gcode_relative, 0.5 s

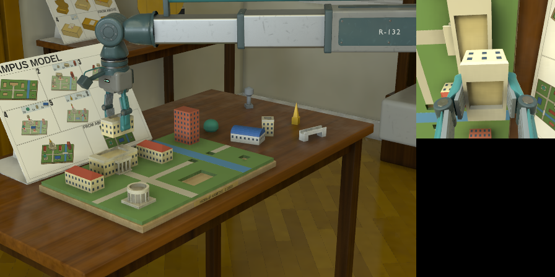R 734 424 131, 0 0 -100, 100 0 0, 41. Base. Camera -451 1509 646, 60 -73 -33, -77 -64 0

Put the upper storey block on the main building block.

G91 G1 X-10.3 Y19.3 Z-25.1 A0.0 B0.0 C0.0 S31.2
